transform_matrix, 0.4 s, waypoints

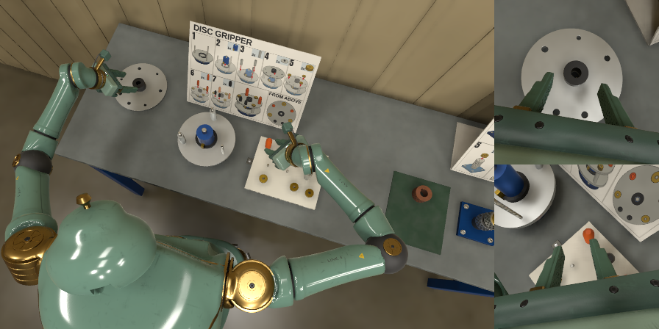R 469 -267 985, 38 46 -80, 76 -65 -1, 38. L 660 270 935, 43 -41 -81, -70 -71 -2, 65. Base. Camera 106 -219 2007, 28 3 -96, 13 -99 1
right matrix: 0.524 0.761 0.382 0.469 0.605 -0.648 0.463 -0.267 0.600 -0.012 -0.800 0.985; gripper: 0.038
left matrix: 0.567 -0.704 0.428 0.660 -0.575 -0.710 -0.406 0.270 0.590 -0.016 -0.807 0.935; gripper: 0.065
base: 0.000 0.000 0.000

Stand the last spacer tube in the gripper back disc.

right matrix: 0.566 0.718 0.406 0.397 0.573 -0.696 0.433 -0.413 0.593 -0.012 -0.805 0.970
left matrix: 0.567 -0.704 0.428 0.660 -0.575 -0.710 -0.405 0.270 0.590 -0.016 -0.808 0.934
